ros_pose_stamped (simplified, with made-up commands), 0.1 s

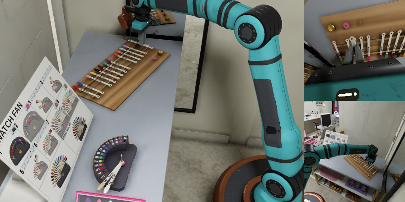R 544 -653 858, 0 -1 -100, 55 83 -1, 8. Camera 697 738 1729, -11 -74 -66, -99 12 3
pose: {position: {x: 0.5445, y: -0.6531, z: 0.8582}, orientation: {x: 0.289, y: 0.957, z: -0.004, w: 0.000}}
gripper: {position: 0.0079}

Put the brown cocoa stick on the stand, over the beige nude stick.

pose: {position: {x: 0.5621, y: -0.5776, z: 0.8592}, orientation: {x: 0.228, y: 0.974, z: 0.001, w: 0.001}}
gripper: {position: 0.0000}
